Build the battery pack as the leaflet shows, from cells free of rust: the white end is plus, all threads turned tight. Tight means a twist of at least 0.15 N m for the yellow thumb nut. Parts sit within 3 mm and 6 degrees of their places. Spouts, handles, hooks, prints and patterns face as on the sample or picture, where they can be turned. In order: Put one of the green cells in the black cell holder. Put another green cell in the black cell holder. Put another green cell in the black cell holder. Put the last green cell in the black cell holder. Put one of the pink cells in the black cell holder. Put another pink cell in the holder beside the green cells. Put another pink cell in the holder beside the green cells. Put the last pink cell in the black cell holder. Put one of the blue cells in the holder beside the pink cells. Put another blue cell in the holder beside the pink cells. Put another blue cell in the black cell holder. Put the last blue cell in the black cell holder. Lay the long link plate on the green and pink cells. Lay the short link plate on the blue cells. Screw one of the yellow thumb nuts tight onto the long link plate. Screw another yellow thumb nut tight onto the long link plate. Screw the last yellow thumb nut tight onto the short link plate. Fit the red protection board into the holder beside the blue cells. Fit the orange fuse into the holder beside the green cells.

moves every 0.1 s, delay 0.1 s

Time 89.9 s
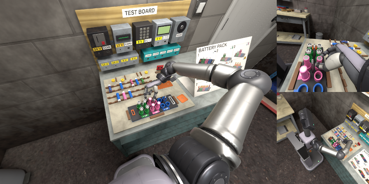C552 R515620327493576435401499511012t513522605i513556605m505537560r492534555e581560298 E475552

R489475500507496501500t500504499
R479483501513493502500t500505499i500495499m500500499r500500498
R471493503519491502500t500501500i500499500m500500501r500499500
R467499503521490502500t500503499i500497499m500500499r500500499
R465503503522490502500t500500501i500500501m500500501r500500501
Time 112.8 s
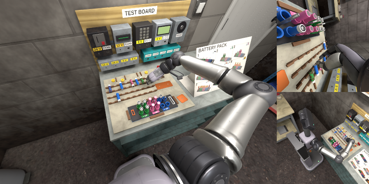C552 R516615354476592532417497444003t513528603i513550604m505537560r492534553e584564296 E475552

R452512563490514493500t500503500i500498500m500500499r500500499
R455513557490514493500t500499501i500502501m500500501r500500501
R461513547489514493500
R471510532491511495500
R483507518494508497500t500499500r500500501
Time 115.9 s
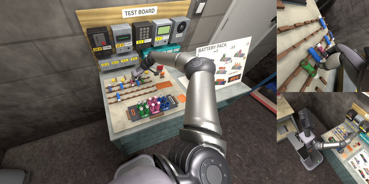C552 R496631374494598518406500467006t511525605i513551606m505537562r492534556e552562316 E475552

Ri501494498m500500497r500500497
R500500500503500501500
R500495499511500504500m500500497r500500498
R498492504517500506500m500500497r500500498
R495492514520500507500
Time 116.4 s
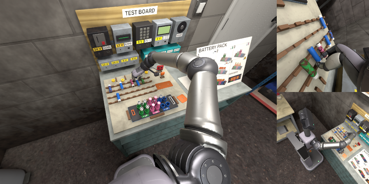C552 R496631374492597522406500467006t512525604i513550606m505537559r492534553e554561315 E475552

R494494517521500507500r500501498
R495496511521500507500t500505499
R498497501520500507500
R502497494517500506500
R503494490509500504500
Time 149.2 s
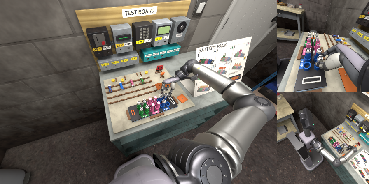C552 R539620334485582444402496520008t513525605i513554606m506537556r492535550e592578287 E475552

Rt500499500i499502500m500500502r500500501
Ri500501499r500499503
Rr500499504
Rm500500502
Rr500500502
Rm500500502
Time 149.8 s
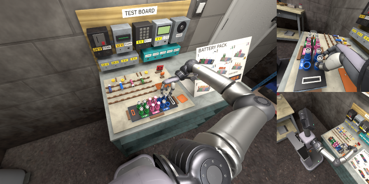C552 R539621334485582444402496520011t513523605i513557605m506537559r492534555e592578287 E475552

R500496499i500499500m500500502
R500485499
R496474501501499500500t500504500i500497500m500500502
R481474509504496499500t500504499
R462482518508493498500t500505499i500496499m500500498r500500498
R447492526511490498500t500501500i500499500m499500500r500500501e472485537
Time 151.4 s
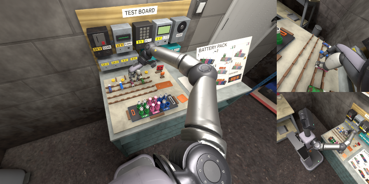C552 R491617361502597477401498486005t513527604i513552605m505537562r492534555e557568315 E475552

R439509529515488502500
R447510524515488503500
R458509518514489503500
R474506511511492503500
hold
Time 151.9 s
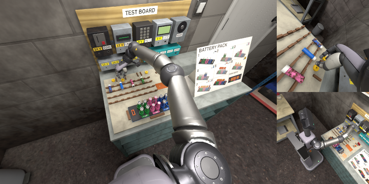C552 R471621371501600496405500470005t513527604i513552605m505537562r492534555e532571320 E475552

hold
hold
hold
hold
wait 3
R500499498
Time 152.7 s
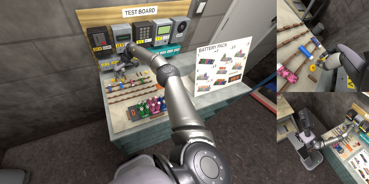C552 R469622373500600500405500468005t513527604i513552605m505537562r492534555e528572320 E475552

hold
hold
hold
R500515498500499499500
R500528497
R502529494
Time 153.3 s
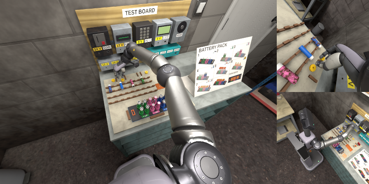C552 R469623373500600500405500467005t513527604i513552605m505537562r492534555e528574320 E475552

R503519491
R503508490
R502502490
R497500492
R494499492t500496500i499504500
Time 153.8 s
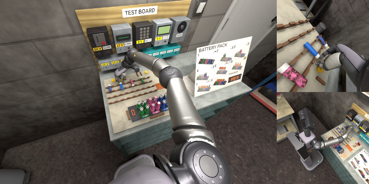C552 R470630370500600500406500467005t513527604i513552605m505537562r492534555e532575320 E475552

R495499488
R499500484
R502502484
R503505489
R501505493
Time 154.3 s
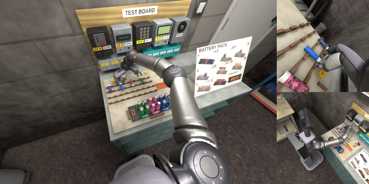C552 R469630366501600500406500467011t512523604i512556605m505537562r492534555e536573320 E475552

Rt500501500
Rt502505499i501496499m500500499r500500499
Rm500500497r500500498
Rr500500497
Rm500500497
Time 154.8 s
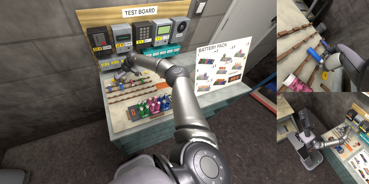C552 R470631365501600500406501467007t512526603i513553604m505537561r492534554e538574320 E475552

Rt500502500i500499500m500500497r500500498
R500498499502500501500r500501498
R500494498508500503500
R500489499515500505500i500498500
R497489508520500507500
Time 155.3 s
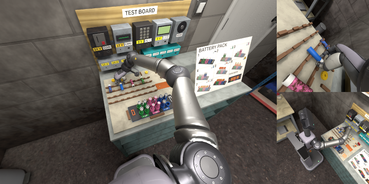C552 R470631365500600502406500467007t512526604i513554605m505537557r492535551e539573320 E475552

R494492516521500507500t500503500i500497500
R494495514521500508500i500497499
R497497506520500507500i500496499
R501497497518500507500t500504499
R503496491514500505500
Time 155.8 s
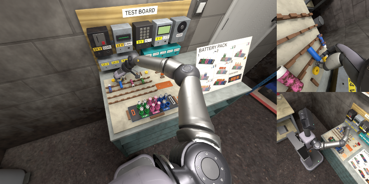C552 R468629369491596528406500467006t512526604i513553605m505537557r492535551e547571319 E475552

R503490488504500502500
R503485486494500498500
R504483484487500495500i501496499
R506484481483500494500
R507487479482500493500
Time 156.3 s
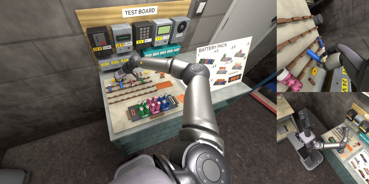C552 R469625365490595530406500467005t512527604i513553605m505537557r492535551e552567317 E475552

R507487479482500494500i500499500
R506475481487500495500t501501500i500499500
R504462485t500499501i499501501m500500506r500499505
R502464490t500501501i499499501
R501476494t500502501i500498501
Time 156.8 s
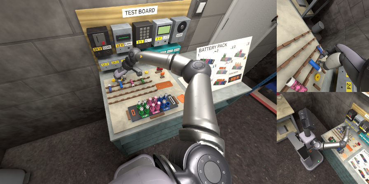C552 R472618358496599513406500467001t513530604i513550605m505536558r492534552e551564317 E475552

Rt500504500i500496500
Rt500504500i501495500
Rt500504500i501495500
Rt500504500i501495500
Rt500501499i500498499
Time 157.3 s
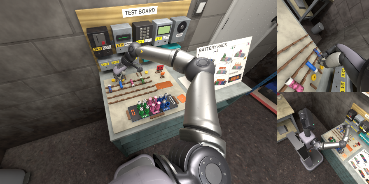C552 R472612357496599512406500467000t513534604i514546606m505537563r492534556e552562316 E475552

R497501505t500499499i500501499
R494503514499500500500t500494500i499506500
R489510524t500490500i499510500
R486517533498500499500t500490500i499509500
R486522532t500494500
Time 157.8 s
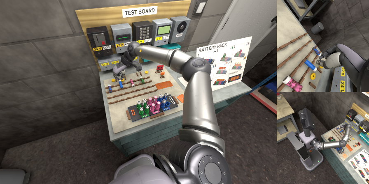C552 R471613361496599511406500467001t512529604i513550605m505537563r492534556e548563317 E475552

R489522526
R493516516499500500500
hold
R498503502
hold
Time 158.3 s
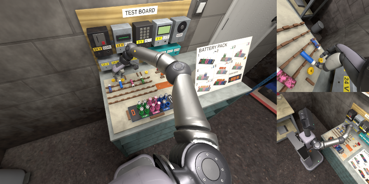C552 R468620370497600509406500467010t512523604i513555605m505537563r492534556e536569320 E475552

hold
hold
R500507499
R500515499
R500522499
R499524499501500500500
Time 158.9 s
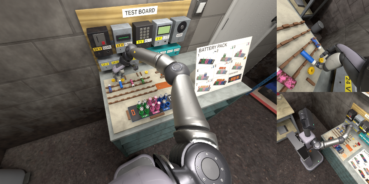C552 R467623371497600509406500467010t512523604i513555605m505537563r492534556e536571320 E475552

R499521499
R499516498
R500510498
hold
hold
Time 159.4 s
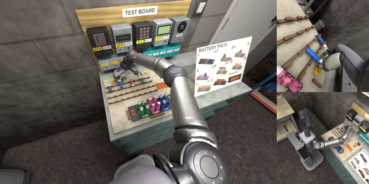C552 R467630370497599510406500467010t512523604i513555605m505537563r492534556e536574320 E475552

Rt500504500i500497500
Rt500505500i500496500
Ri500496500
Rt500501500i500499500
Rt501504499i501495499m500500498r500500498
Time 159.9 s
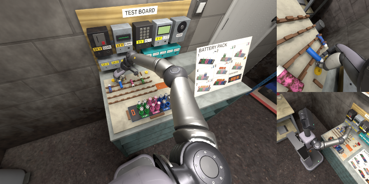C552 R467631370497599510406500467007t512526605i513553606m505537563r492534556e536574320 E475552

Ri501495498m500500497
Rt501506498i501494498r500500497
Rt500506499m500500497
Rr500500498
R499496499m500500497r500501498
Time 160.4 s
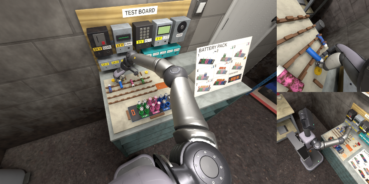C552 R467631370497599510406500467006t513526604i513552605m506537559r492534553e536574320 E475552

R499493499
R499491499
R499487499
R500474499
R500461499
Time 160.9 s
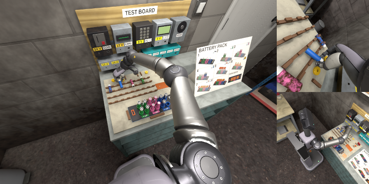C552 R467628370497599510406500467006t513526605i513552605m506537557r492535551e536572320 E475552

R500464499
R500475498
hold
hold
hold
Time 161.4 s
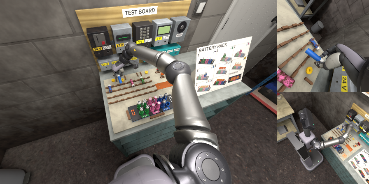C552 R467618370497599510406500467006t513526605i513552605m506537557r492535551e536568320 E475552

R499499499
hold
hold
R500504500498500499500
R500509500497500499500
R499514501496500499500
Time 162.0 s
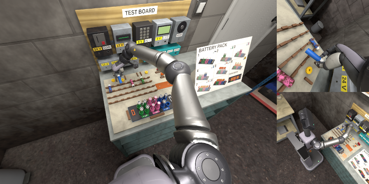C552 R467619371497600509406500467006t513526605i513552605m506537557r492535551e536568320 E475552

R499518500496500499500
R499522500497500499500
R500525499499500499500
R501519496506500501500
R502510493512500504500
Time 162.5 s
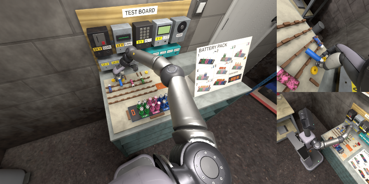C552 R467627371498600505406500467006t513526605i513552605m506537557r492535551e532572320 E475552

R503502490515500505500
R503496488514500505500
R503490486
R504485483505500502500
R506483480
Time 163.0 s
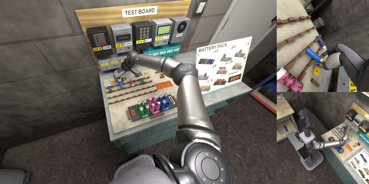C552 R468627368493598521405501467006t512526605i513552605m506537557r492535551e544570319 E475552

R508483477
R509487474t502506498i500495499
R509489474
R507476478
R505463483
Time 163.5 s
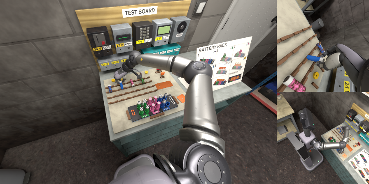C552 R471622360493597522405500467005t512527604i513553605m506537557r492535551e552566317 E475552

R502464489
R501475494
hold
hold
hold
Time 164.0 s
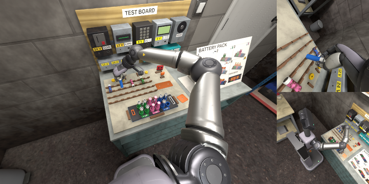C552 R472612357493597522405500467005t513527604i513553605m506537557r492535551e556561314 E475552

hold
R510492494502497501500
R523484488504494503500
R539475480506492504500
R551469474507491505500
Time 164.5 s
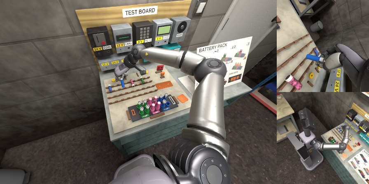C552 R478609354490596524407499463005t513527604i513553605m506537557r492535551e563561312 E475552

R559466471507491505500
R562466469507491505500
R564468469507491504500
R566471468507491504500
R567475467507491504500
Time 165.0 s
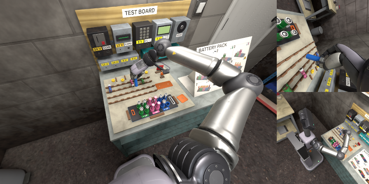C552 R498597345481593531411497454005t513527604i513553605m506537557r492535551e580564300 E475552

R568479467507491504500
R569486467507491504500
R570495467507491504500
R568509468507491504500
R564523469507491504500t499505499i501494499
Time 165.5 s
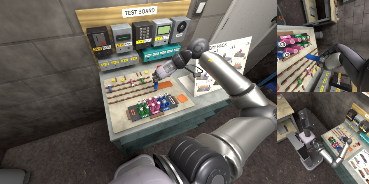C552 R527591332470587538418498442005t513527604i513553605m506537557r492535551e597583277 E475552

R553541474507490504500
R540554480507490504500e505538449
R525556487507490504500
R514549492506491504500
R506533496505494503500
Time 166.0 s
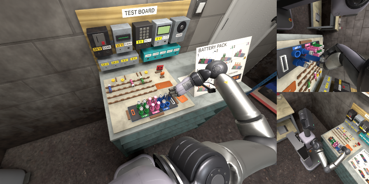C552 R542609324460581542426499432006t512527605i513553606m506537556r492535551e599597260 E475552

hold
hold
hold
hold
hold
hold
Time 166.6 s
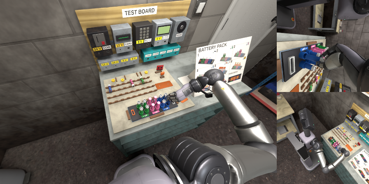C552 R542613324458580543428500430006t512527605i513553606m506537556r492535551e599599258 E475552

hold
R499500501
hold
hold
hold
Rt502505498
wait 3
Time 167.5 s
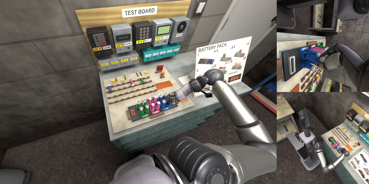C552 R542614324458580543428500430006t513527604i513553606m506537556r492535551e599599258 E475552

R499501500501499503500
R499502499501499506500
R499504499501499506500t499505499
R499506499
R499513499
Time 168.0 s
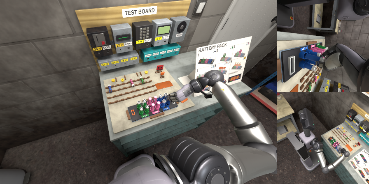C552 R542614324453577543429497430006t513526604i513553606m506537556r492535551e598600256 E475552

R499519500
R499518500
hold
hold
hold
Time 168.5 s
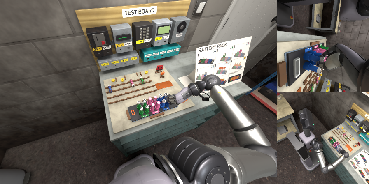C552 R542620324452577543429496429006t512526604i513553606m506537556r492535551e598601255 E475552

hold
hold
Rt500503499i500497499
R499500500t501500500i500499500
Rt500498500i500502500
Rt500497500i500503500
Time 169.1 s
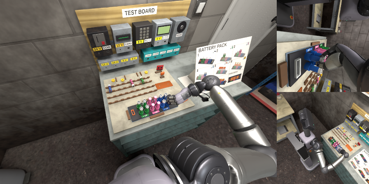C552 R542620324453577543429496430007t513525604i513554606m506537556r492535551e598601255 E475552

hold
Ri500503500m500500501r500500501
Ri500501500m500500502r500499503
Rm500501503r500499503
Rm500501503r500499503
R499499500m500500502
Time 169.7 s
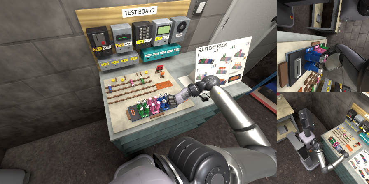C552 R542620324453577543429496430011t513523604i513557606m506537559r492534554e598601255 E475552

R499492500m500500502
R499479500r500500501
R499474500i500499499
R499479499m500500501
hold
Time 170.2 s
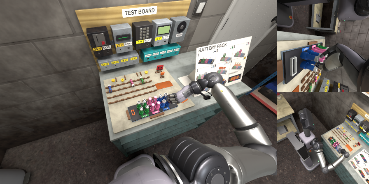C552 R542614324453577544429496430011t513523604i513556605m506537561r492534555e598600256 E475552

hold
R499498500m500499501
hold
hold
B500495500
B499483500
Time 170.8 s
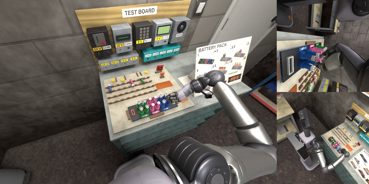C552 R542613324453577543429496430010t513523604i513556605m506536563r492534555e599600257 E475552

B498469500
B497461500
B498465500
B499479500
hold
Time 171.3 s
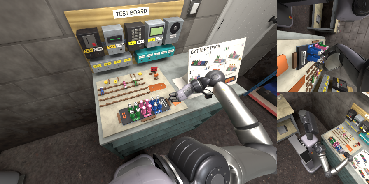C552 R542614324452576543429496430010t513523604i513556605m506536563r492534555e597600256 E475552

hold
hold
hold
hold
hold
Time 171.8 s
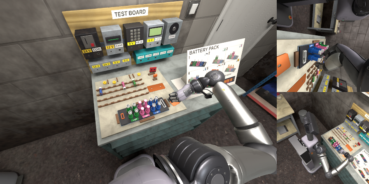C552 R542613324453577544429496430010t513523604i513556605m506536563r492534555e599600257 E475552

hold
hold
hold
R499489500
R499479500
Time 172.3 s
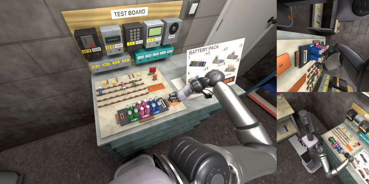C552 R542613324453577543429496430010t513523604i513556605m506536563r492534555e599600257 E475552

R499479500
hold
R499494500
hold
hold
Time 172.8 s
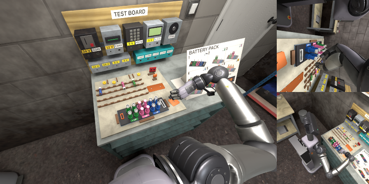C552 R542608324453577543429496430010t513523604i513556605m506536563r492534555e599599258 E475552

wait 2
Rt500496501i500505501m499500503
Rt500486502i500514502m499502517
Rt500475501i502525501m498520535
Rt500472498i505526498m499546536
Rt500480497i506518497m501545523
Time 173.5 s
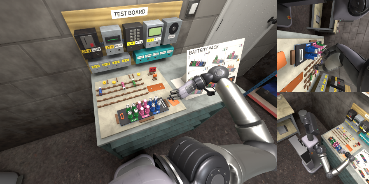C552 R542608324453577543429496430033t512510606i513571607m504540583r492534555e599599258 E475552

Ri505509498m502533506
Rm501515500
hold
R499497500500499499500t500503501i500494501m500495500
R499489501497493497500t500511501i500486501m500488500
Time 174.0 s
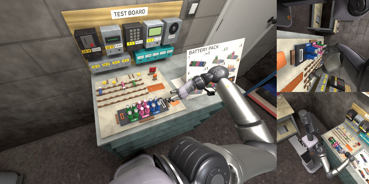C552 R542608324453577543429496430081t512490603i520589604m505589605r492534555e599599258 E475552

R498477503495487493500i500487500m500488500
R496464507493481490500t500507501i500499500m501500500
R495455512492479488500t500505500i500500501m500498500r500500499
R492451519492478487500t500502500i500497500m500496500r500501500
R490451526493477487500i500497500m500495500r500500501
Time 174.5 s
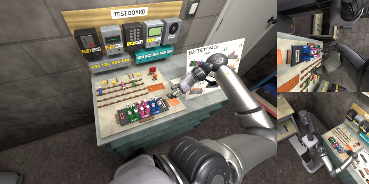C552 R542599325453583531441497419065t512501605i520578606m505579605r492534555e599590270 E475552

R487456534494477487500t500502499i500498499m500497500r500500501
R483463539495477487500t500502500i500501500
R482476539496480488500t500505500i500499500m500497500r500500498e456439549
R483486535497483490500t500502500m500499500r500500499e456440536
R486493532499486491500t500504500i500497500m500498500r500500498e455439525
